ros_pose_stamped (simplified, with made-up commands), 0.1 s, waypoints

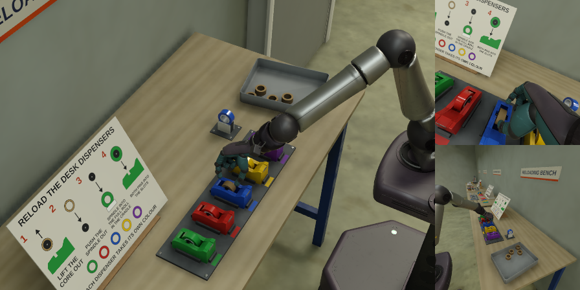R 496 419 79, 3 31 -95, 100 -1 3, 24, tips 15 20 124, 15 74 125, 6 44 75, -10 40 67, -22 40 59. Base. Camera -68 1479 1440, 34 -61 -72, -87 -49 0
pose: {position: {x: 0.4958, y: 0.4195, z: 0.0790}, orientation: {x: -0.700, y: -0.696, z: -0.122, w: 0.101}}
gripper: {position: 0.0241}
thumb: {thumb_x: 0.0148, thumb_y: 0.0196, thumb_z: 0.1243}
index: {index_x: 0.0153, index_y: 0.0739, index_z: 0.1253}
middle: {middle_x: 0.0062, middle_y: 0.0436, middle_z: 0.0747}
ring: {ring_x: -0.0098, ring_y: 0.0402, ring_z: 0.0665}
little: {little_x: -0.0216, little_y: 0.0395, little_z: 0.0591}
base: {forward: 0.0000, left: 0.0000, turn_left: 0.000}

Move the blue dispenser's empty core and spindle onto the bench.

pose: {position: {x: 0.4936, y: 0.4208, z: 0.0564}, orientation: {x: -0.700, y: -0.696, z: -0.122, w: 0.101}}
gripper: {position: 0.0245}
thumb: {thumb_x: 0.0150, thumb_y: 0.0192, thumb_z: 0.1241}
index: {index_x: 0.0146, index_y: 0.0745, index_z: 0.1249}
middle: {middle_x: 0.0062, middle_y: 0.0436, middle_z: 0.0749}
ring: {ring_x: -0.0098, ring_y: 0.0402, ring_z: 0.0660}
little: {little_x: -0.0214, little_y: 0.0395, little_z: 0.0592}
base: {forward: 0.0000, left: 0.0002, turn_left: 0.000}
